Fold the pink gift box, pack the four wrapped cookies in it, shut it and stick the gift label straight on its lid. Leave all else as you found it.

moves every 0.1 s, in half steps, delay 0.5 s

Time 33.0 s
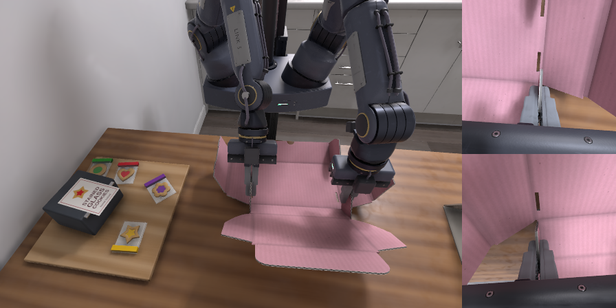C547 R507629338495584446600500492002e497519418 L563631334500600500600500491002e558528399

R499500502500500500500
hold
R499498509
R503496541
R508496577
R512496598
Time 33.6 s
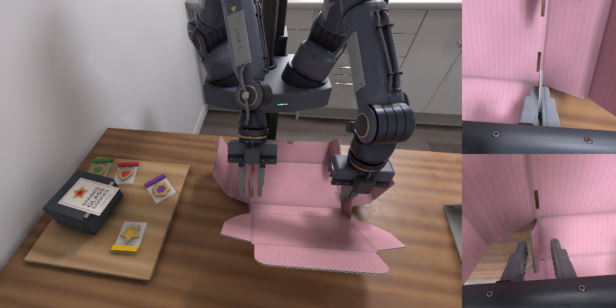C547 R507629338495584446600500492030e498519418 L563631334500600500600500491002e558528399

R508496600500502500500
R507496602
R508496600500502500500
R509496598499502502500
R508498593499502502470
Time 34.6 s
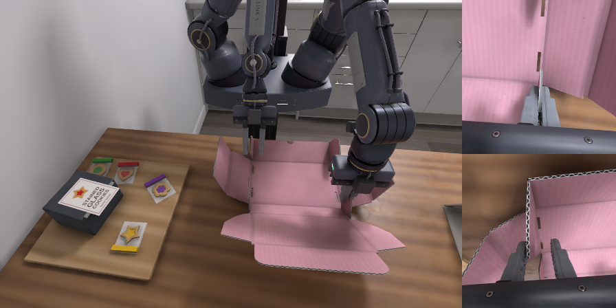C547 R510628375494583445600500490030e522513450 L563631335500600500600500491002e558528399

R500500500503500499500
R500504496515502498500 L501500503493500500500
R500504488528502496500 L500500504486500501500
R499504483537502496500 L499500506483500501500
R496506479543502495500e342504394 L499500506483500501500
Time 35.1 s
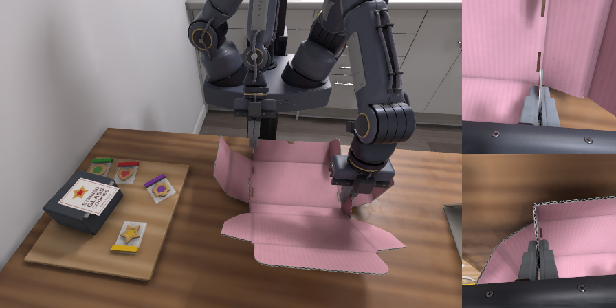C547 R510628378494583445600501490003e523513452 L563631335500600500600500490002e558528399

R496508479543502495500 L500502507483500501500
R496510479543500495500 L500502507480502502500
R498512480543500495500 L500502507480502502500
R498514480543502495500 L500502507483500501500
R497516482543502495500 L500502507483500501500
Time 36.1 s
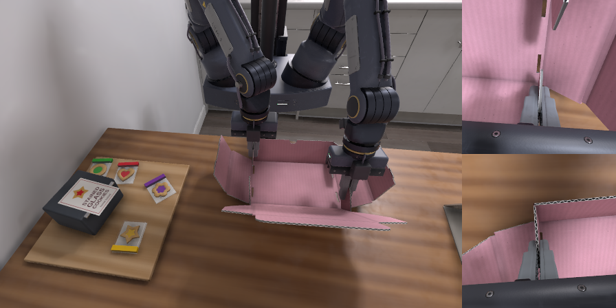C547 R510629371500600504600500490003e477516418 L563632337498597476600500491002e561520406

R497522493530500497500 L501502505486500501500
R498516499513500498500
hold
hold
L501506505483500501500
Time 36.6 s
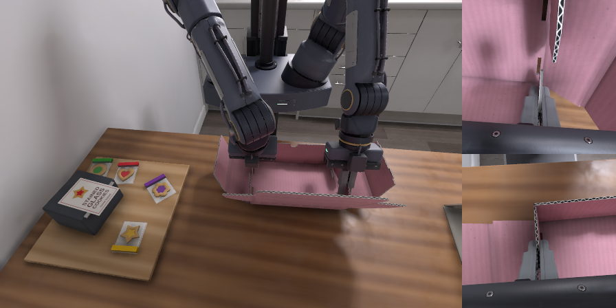C547 R509632366504590542600500490003e476534401 L563632338496592460600500490002e564517409

L501510510468500502500
L502512513460500504500
L505512512463500504500
L505514512461500503500
L503514511464500502500
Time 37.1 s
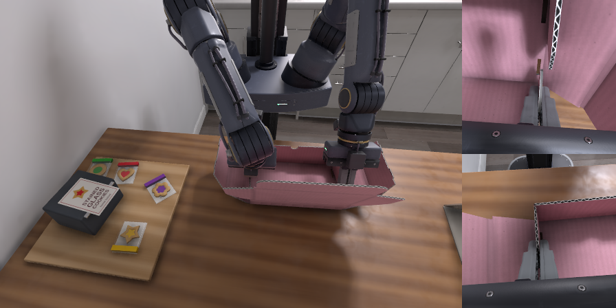C547 R509633365506585552599500490002e477543396 L563633339496588453600500490002e567516410

L502510508477498503500
hold
L500508504
L500508504493500500500
R500510504499498502511
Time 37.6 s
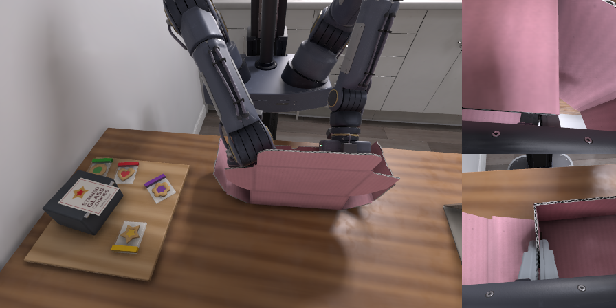C547 R509633365506585552599500490002e477543396 L563635341493568427599500490002e580519405

R500508504
R500506504497500501510
hold
R499492502495500501500
R500464504475500504500
R500432507453500505540
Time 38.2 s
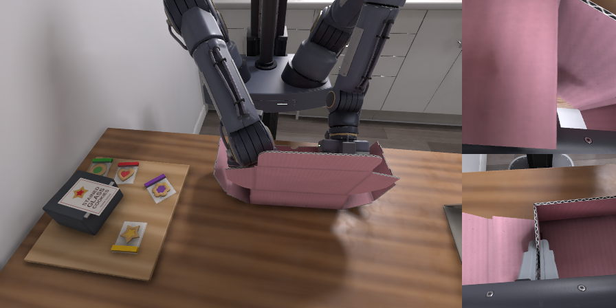C547 R509633365505585552600500490006e477543396 L563635341493565425600500490002e581521403

R493414508440500506540
R481414500439500505540
R462418489439500505540
R443424478441500505538
R423450477455500506500
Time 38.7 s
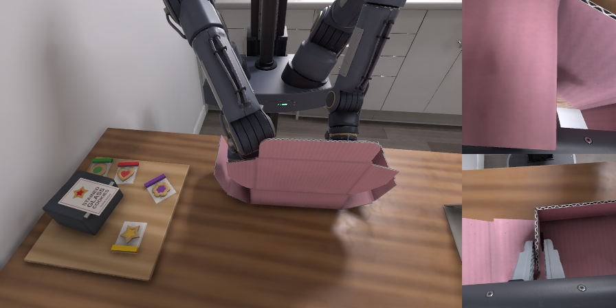C547 R509630366504591541599500490012e477538399 L563635341493565424600500491002e581521403

R407472480465500505500
R399490486472500504500
R401498490476500502500
R414510493480500502500
R433526495485500502500
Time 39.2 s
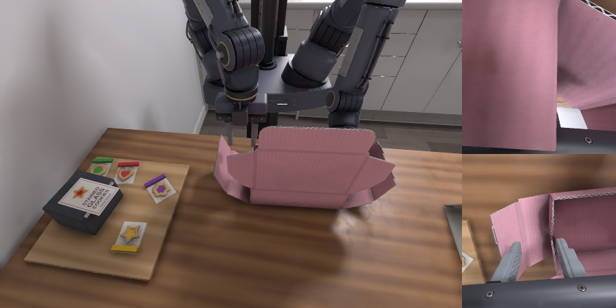C547 R500610363499600490599500490053e470511425 L563635341493565424600500490002e581521403

R467550497
R491562499
R502548501
hold
hold
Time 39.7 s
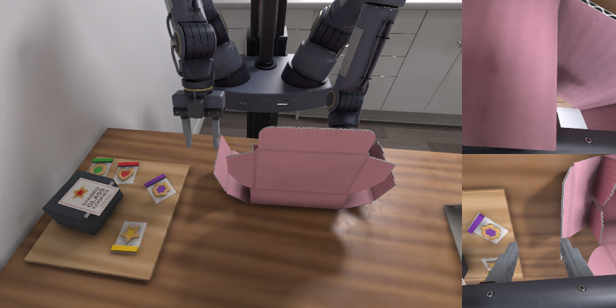C547 R475610360497594467599500490055e459506438 L563635341493565424600500490002e581521403

hold
R523494500498500492500
R546490497498500485500
R560488496497500477500
R561490495496500475500
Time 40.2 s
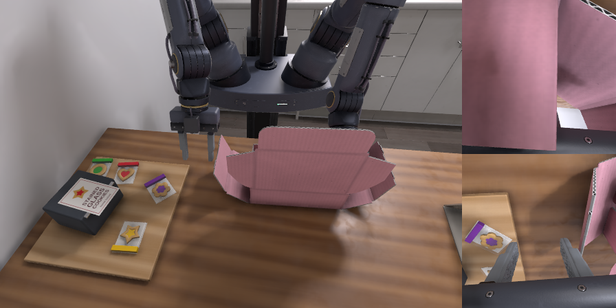C547 R474619360496594466599500490055e461508432 L563635341493565424600500490002e581521403

R563496496497500473500
R566504495498500471500
R566508495497500470500
R566510495497500470500
R563508496496500472500
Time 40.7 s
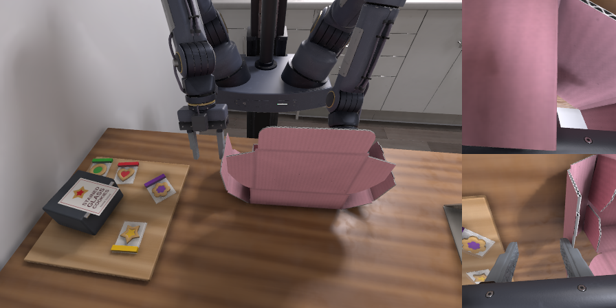C547 R483617359507593465599489490055e459508433 L563635341493565424600500490002e581521403

R566510495496500475500
R560516496497500482500
R550526497499498490500
R533538499
R519546500501498498495
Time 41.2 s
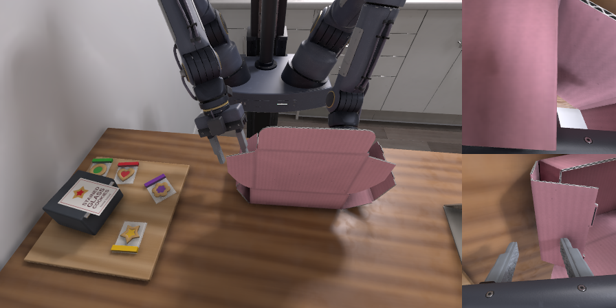C547 R499619357530588462593464490055e454512429 L563635341493565424600500490002e581521403

R509540501501500505500
R504532500500500512500
R505522499501500514500
R503518499501500514500
R501514498496502519491
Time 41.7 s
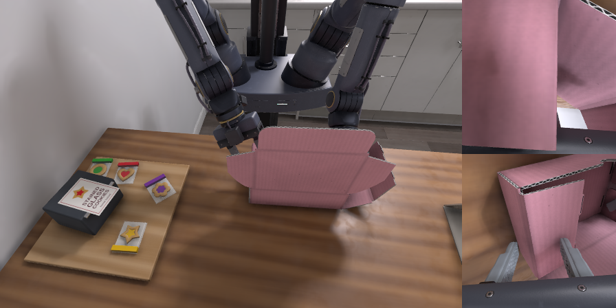C547 R511626356540583461588453491056e455519418 L563635341493565424600500490002e581521403

R498510496492504521500
R500508496489504522500
R499510495488504521490
R499510495485504521500
R501508494483504520500
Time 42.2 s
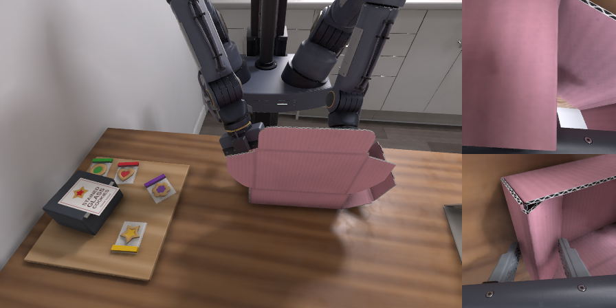C547 R512633355530587461593464491043e468518416 L563635341493565424600500490002e581521403

R498508492483504520500
R495506492485502521489
R493506496489502519500
R495504497488500516500
R494504499489500514500
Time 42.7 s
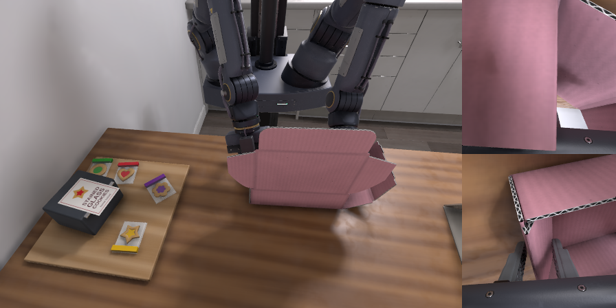C547 R511634354512586451598481490033e495516421 L564635341493565424600500491002e580521403

R491504499492500514490
R488504500
R487502499498502503500
hold
R488500500499502502491
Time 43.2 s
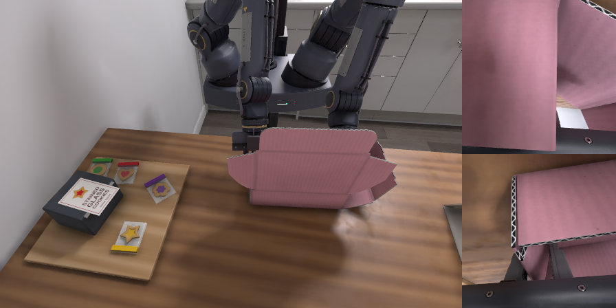C547 R510635353499582442599495490024e514520427 L564635341494565424600500492002e580521403

hold
R493502500
R493508500
R493514500499502502494
R494518499499502502504
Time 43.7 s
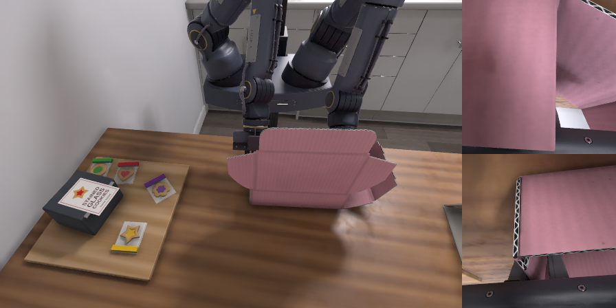C547 R509635353495580440600500491016e521523430 L564635341494565424600500492002e580521403

R496522500500502500505
R496526500
R497528501
R497528501
R498530499
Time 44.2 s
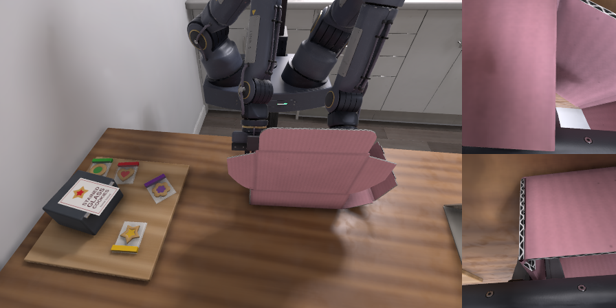C547 R508636353495580440600500491012e522523429 L564635341494565424600500491002e580521403

hold
hold
hold
R499524497495498501510
R499524497495498501506
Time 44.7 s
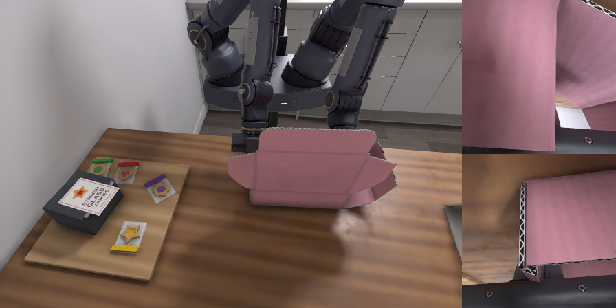C547 R508638354494581442599500489011e521524428 L564635341494565424600500491002e580521403

hold
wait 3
R498522496492500502500
hold
R498518496
R497510498
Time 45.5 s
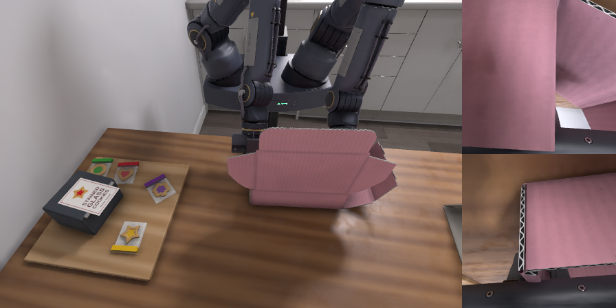C547 R508638354495582443599500490017e520523427 L564635341494565424600500491002e580521403

R497500498
R497492498
R499488497493500500493
hold
hold
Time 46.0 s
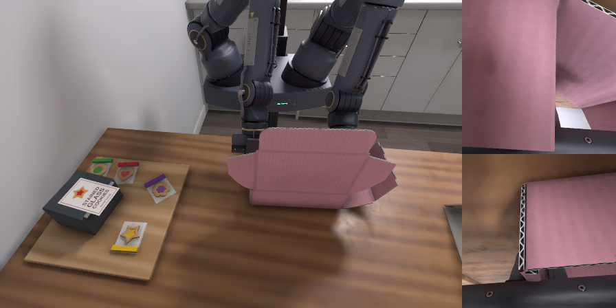C547 R508638354495582442600500490016e520523428 L564635341494565424600500491002e580521403

hold
hold
R501500503500502500497
R501502503
R499508502
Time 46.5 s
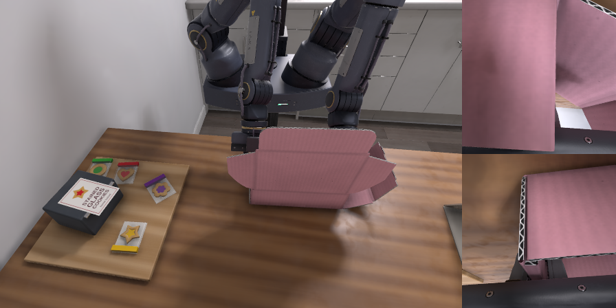C547 R508636353494580440600500490016e521523429 L563635341493565424600500491002e580521403

R500512500
R500516500
R500522500
R500526500
R499526502502500501507
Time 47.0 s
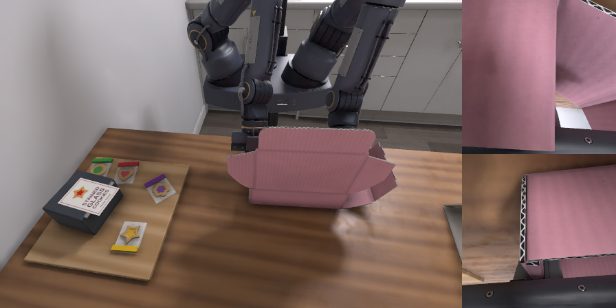C547 R508636353494579440600500490010e522524430 L563635342493565424600500490002e580521403

R500528500500500500500
R500528500
hold
hold
hold
